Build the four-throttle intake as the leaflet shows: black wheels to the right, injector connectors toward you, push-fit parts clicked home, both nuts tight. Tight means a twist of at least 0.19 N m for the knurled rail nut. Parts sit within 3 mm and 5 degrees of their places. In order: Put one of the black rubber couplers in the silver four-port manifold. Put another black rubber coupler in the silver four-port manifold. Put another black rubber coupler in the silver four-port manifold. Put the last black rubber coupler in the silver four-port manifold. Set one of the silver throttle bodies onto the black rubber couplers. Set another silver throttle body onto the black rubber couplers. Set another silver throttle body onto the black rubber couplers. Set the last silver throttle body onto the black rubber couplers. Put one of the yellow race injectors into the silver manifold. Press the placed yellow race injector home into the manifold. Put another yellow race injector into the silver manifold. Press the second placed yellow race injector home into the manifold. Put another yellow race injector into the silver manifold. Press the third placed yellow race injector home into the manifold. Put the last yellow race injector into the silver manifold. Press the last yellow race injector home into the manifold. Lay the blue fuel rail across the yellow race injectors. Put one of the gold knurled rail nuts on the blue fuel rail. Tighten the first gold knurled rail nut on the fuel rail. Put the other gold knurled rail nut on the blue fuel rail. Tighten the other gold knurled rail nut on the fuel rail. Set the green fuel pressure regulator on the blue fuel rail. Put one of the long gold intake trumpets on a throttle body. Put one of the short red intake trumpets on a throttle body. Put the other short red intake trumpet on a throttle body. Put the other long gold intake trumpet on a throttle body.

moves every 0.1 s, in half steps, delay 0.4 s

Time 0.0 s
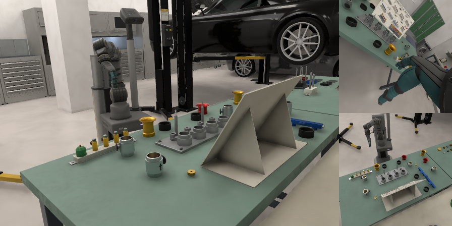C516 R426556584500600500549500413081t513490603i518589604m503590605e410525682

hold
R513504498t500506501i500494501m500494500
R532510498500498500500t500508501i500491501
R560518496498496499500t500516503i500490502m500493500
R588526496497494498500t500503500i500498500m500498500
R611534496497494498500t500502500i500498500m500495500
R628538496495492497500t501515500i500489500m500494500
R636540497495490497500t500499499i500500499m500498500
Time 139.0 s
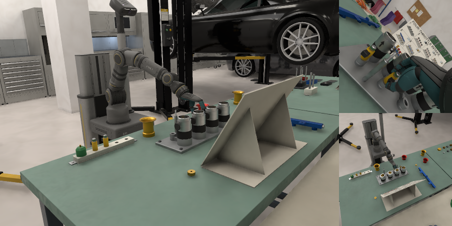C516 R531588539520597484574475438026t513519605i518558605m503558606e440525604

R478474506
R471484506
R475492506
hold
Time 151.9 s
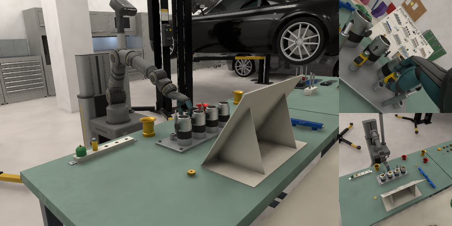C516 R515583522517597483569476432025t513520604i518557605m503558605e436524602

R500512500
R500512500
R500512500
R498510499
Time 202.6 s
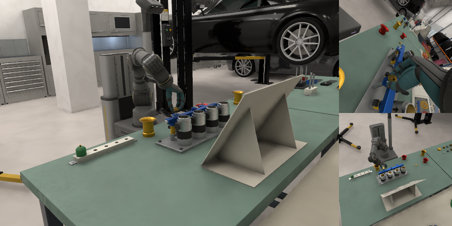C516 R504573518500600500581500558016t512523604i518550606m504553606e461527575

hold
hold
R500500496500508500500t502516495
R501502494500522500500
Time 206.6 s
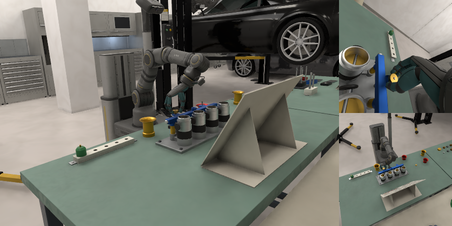C516 R505575516501600500402501481027t513519604i519558606m503560606e481526582

R498498503497346501500m500499500
R497498501497358498500i500499500
R497496498497368498500
R498494496497376498500
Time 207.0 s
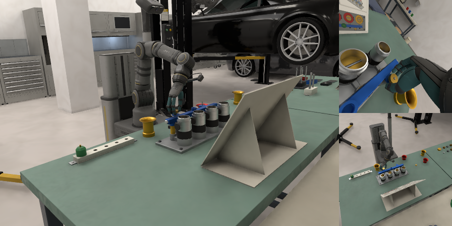C516 R505575517501600502443502418032t513517604i518562605m503562605e469517600

R498494496498378496500
R499496495498378496500
R499496495499366495500
R500496496499352495500
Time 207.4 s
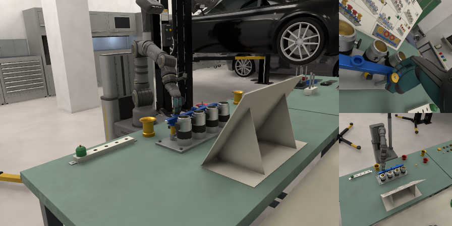C516 R505576518499600502528503404031t513517604i518561605m503561605e462515610

R500496496499342495500
R500496496501336494500
R500498496503334495500
R498500496502334497500t500502500i500498500m500497500
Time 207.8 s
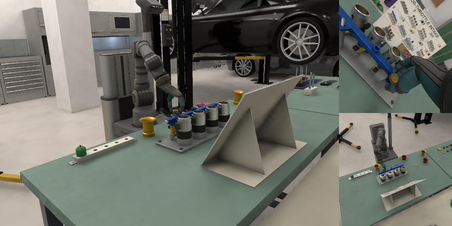C516 R504576518498600502582503443031t513517604i518561605m503561605e462515606

R497500498504344498500t500505500i500496500m500495500
R497500498504362498500i500496500m500495500
R497500498505400499500t500504500i500496500m500495500
R498500499503438499500t500504500i500496500m500495500
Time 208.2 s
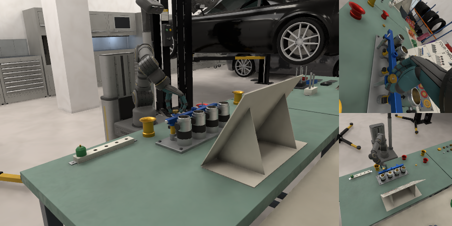C516 R504575517498600499596502527031t513517604i518561605m503561605e468521587

Rt500499500i500496500m500495500
Ri500498500m500499500
Rt500505499i500498499m500499499
Rt500512497i499494498m500497498
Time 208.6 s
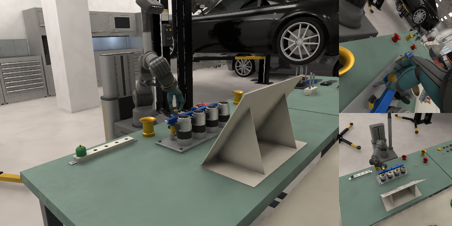C516 R504575517500600500556500583022t513522604i518556605m503555605e473532570

Rt501516496i499491497m500495498
Rt501514496
Ri500491497m501495498
Rm501495498
R499498502
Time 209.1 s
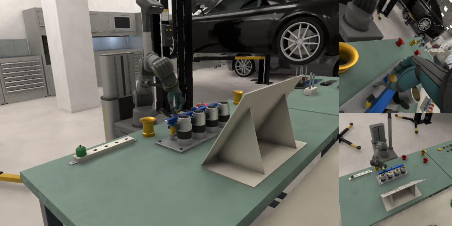C516 R504575517500600500549500587018t513523604i518555605m503553605e475534568

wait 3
R499498502500548500500
R501498503500598500500
R501498503500640500500
R501498503500656500500
R501498503501664498500
R501498503501666498500
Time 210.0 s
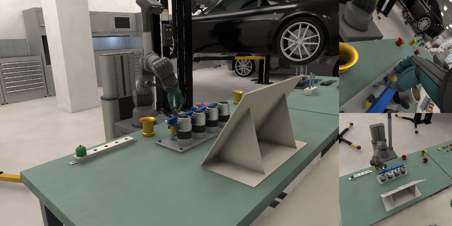C516 R504575517500600500553500585017t513524604i518554605m504553605e474533569

R502498501499666497500t504514496i499492498
R502498501499664497500
R502496501497652498500
R502496501497640498500
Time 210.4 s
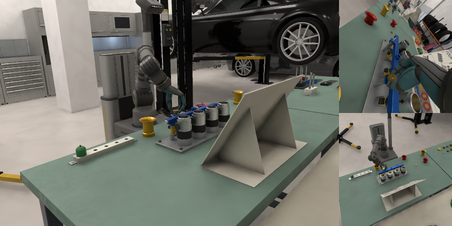C516 R504575517499600500597501523017t512523604i518554604m504553605e468521585

R504496500497628498500
R504498500497624498500
R505496499496622500500
R504496498496630500500
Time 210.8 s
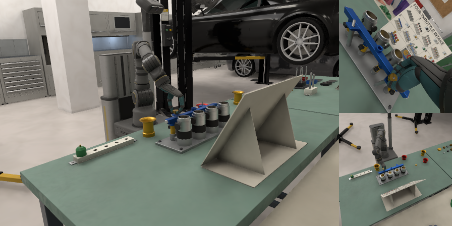C516 R504575517498600502579503439017t512524604i518555605m503554605e463516604

R504496498495644501500
R502496497495656501500
R502496497494662503500
R500496496494666503500
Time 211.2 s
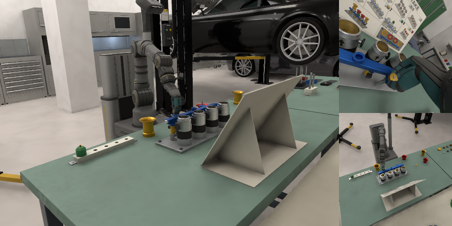C516 R504575517499600503523503403017t512525604i518555605m503554605e462515610

R500496496495666504500
R499498497498666503500
R498498499500666504500t503512496
R498498499501634503500t502506499i500496499m500497499
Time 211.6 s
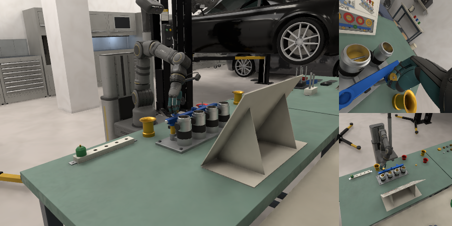C516 R504575517501600503447503416017t513525604i518555605m504554605e468517601

Rt501500500i500501500m500501500
R500498500501534503500t500499500
R500498500501504503500t500499500i500502500m500502500
R500498500500462500500t501498500i500502500m500502500
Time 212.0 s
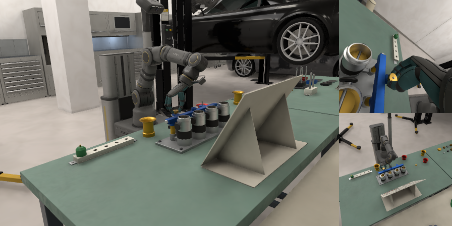C516 R504575517501600500401502489017t512524604i517555605m504554605e481525583

R501498498500414500500t501497500i500504500m500503500
R502498501500372500500t501495500i500504500m500505500
R502498501500350500500t500497500
R503498502500340500500t500498500
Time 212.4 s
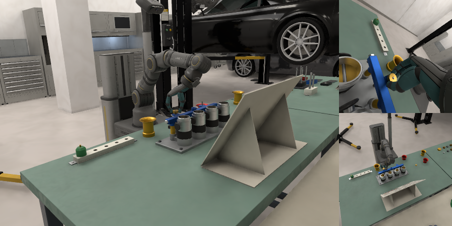C516 R504575517500600500403500523021t512522604i518556605m503555605e485531577

R502498504500336500500
R502498504497336501500
R501498505497340501500
R500498504498348499500
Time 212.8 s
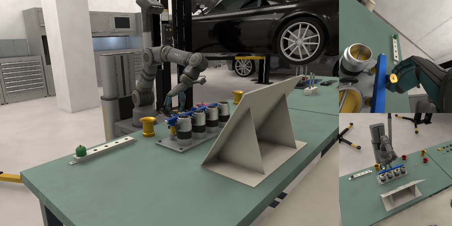C516 R505575516501600501405501468029t513518604i518560605m503560605e478523587

R499498502497360498500
R497496498497370498500
R496496495495376497500
R496494495498378496500
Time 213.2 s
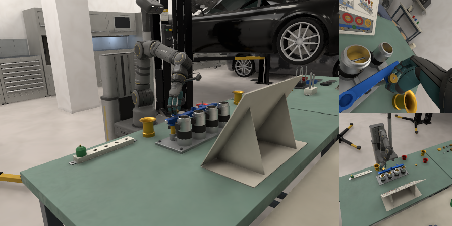C516 R505575517500600502465502406030t513518604i518561605m503561605e466516604

R499496495498376496500
R500496496500364496500
R502496497499352495500
R500496496499342495500
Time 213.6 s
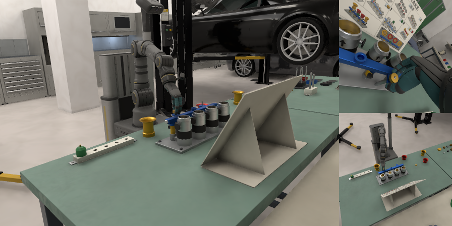C516 R505576518499600502537502407030t513518604i518561605m503561605e461515611

R500496496500336493500e539544365
R499498497503334495500
R498498496505336496500t500503500i500497500m500496500
R497500498504346498500t500505500i500495500m500495500
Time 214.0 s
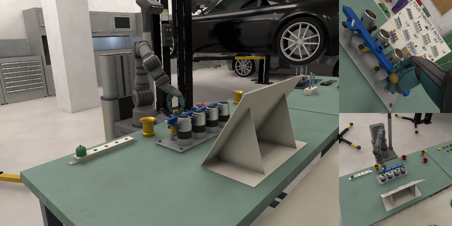C516 R504576518497600501589503454030t513518604i518561605m503561605e464516602

R497500498504366498500m500495500
R497500498504404498500t500504500i500495500m500494500
R498500499503442499500t500499500i500495500m500494500
Ri500495500m500494500
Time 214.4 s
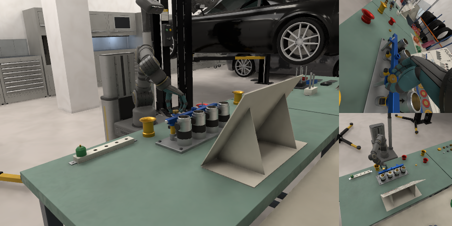C516 R504575518499600499592502540030t513518604i518560605m503560605e470523582

Rm500500499
Rt500507499i500497499m500498499
Rt500513498i500494498m500496498
Rt500514497i500493497
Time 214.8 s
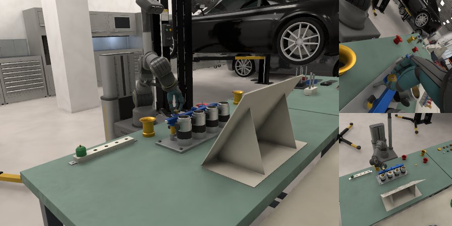C516 R504575517500600500553500585020t513522605i518555605m503554606e474533569

Rt500509498
R500500500500512500500t500510497i499493498m501494498
R502500501500554500500
R502500501500602500500
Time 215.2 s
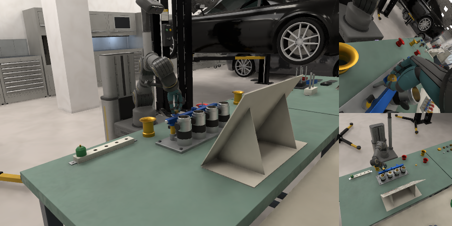C516 R504575517500600500549500587017t513523605i518553605m503553606e474534568

R502498501500638500500
R502498501500656500500
R500498500501662498500t501512497
R500498500499664497500t501513497i500493498m500494498
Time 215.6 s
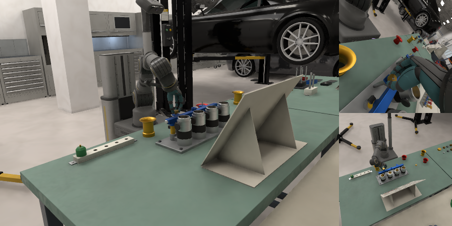C516 R504575517500600500561500579017t513523604i518552605m504553605e474533569

R500498500499664497500t502515496i500492497
R500498500498660499500i500491497m500493497
R501498498498648499500m500492497
R501498498497636498500
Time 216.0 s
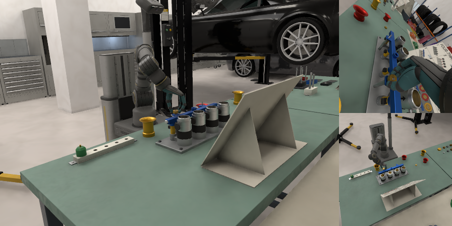C516 R505575518499600500600501509017t513523604i517552605m504553606e468521586

R501498498497626498500
R501498498496622500500
R501498498497622501500
R501498498496632502500
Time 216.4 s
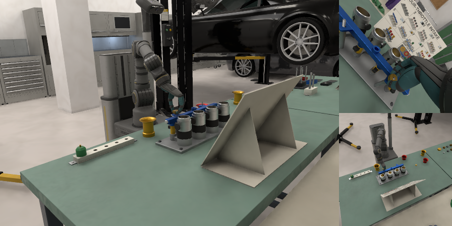C516 R505575518499600502572502430016t512525604i518553605m503554606e462515605

R501498498496644502500
R499498497496656502500
R499498497496662502500
R499498497497666505500
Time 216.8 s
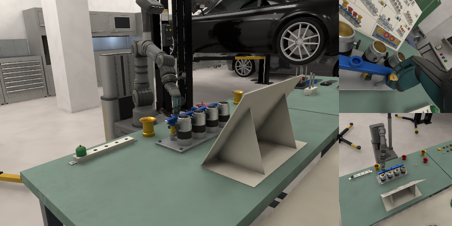C516 R505575517501600502513502401016t513525604i519553605m503554606e462515611

R499498497499666506500
R498498499500666504500
R497498501500664504500t501512497i499491497
R499498502500628504500t501506499i499496499m500496499
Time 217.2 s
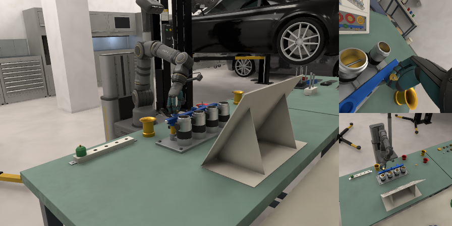C516 R505575517502600501436502423016t514525604i519553605m503554606e468517601

Rt501500500i500501500m500501500
R501498503502530504500t501500500i500502500
R502498501502500501500t500499500i500502500m500502500
R502500501502458501500t500498500i500502500m500502500
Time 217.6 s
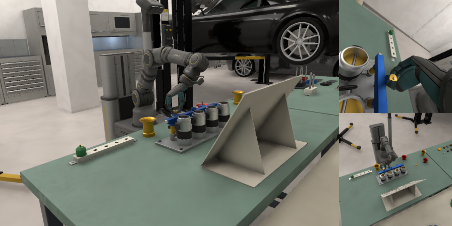C516 R504575516502600499400502502017t513524604i518552605m503553606e480526583

R503498499501410498500t500496500i500504500m500504500
R502498501500370500500t499494500i500506500m500506500
R502498501500348500500t499496500m501505499
R502498504499338502500
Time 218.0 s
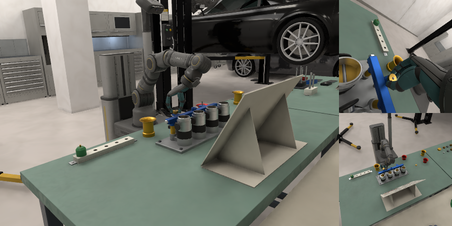C516 R504575516500600500402500521021t514522605i518555606m503556606e484531577

R502498504499336502500
R501498505499338502500
R500498504500340500500
R501498503498348499500m500499500
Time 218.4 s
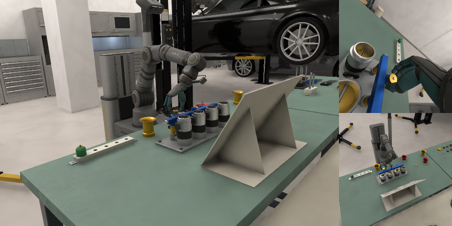C516 R505575516501600500406501466030t513518605i518560606m503561606e478522588

R498496499497360498500
R497494498495370497500
R496494495495376497500
R496496495497378498500
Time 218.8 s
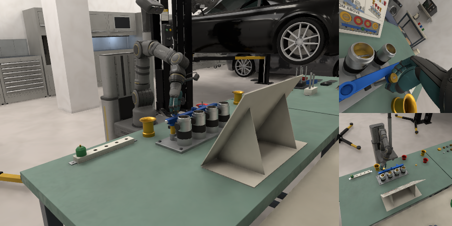C516 R505576518500600503477503403032t513518605i518561606m504562605e466516605

R499496495498376496500
R499496495499364497500
R500496496500350496500
R500496496500340496500
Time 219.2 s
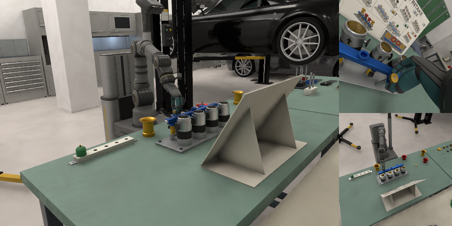C516 R505576518499600502547502412032t513517605i518561606m504561605e461515611

R500496496501336494500
R499498497501334494500e536560359
R499498497503338495500t500505500i499495500m500496500
R497500498505348496500t500506500i499494500m500495500
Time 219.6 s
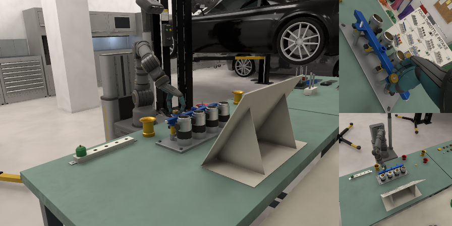C516 R504575518497600501594503466031t513517605i518561606m504561605e464516602

R495500497504368498500i500494500m500495500
R497500498504408498500t500501500i500494500m500495500
R498500499503444499500i500494500m500495500
Ri500498500m500495500
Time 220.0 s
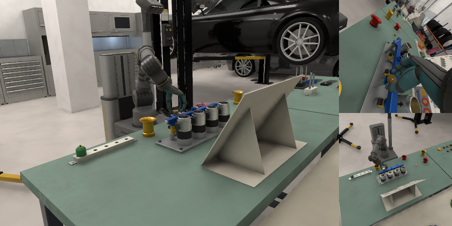C516 R504575518499600499586502551028t513519605i518559606m504559605e470524581

Rt500502499i500497499m500499499
Rt500509498i500494498m500499499
Rt501514496i499490497m500497498
Rt501516495i499488496m500495498
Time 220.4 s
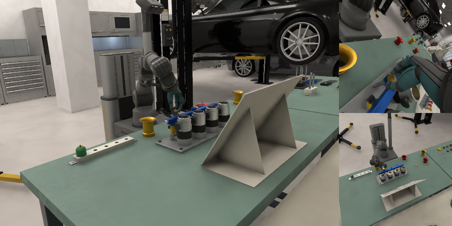C516 R504575517500600500551500586021t513521605i518554606m504554606e474533569

Rt501514496i499489496
R500498500500514500500t500510498i500491498m500497499
R500498500500560500500
R502498501500606500500t501510498
R502498501500642500500i499492497
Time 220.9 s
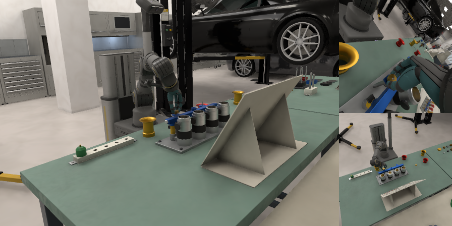C516 R504575517500600500549500587018t513523604i518553606m503553605e474534568

R502498501500656500500t503512497i499491497
R502498501500662500500t503514496i499491496m501496498
R500498500501664498500t504516495i499490496
R500498500499664497500
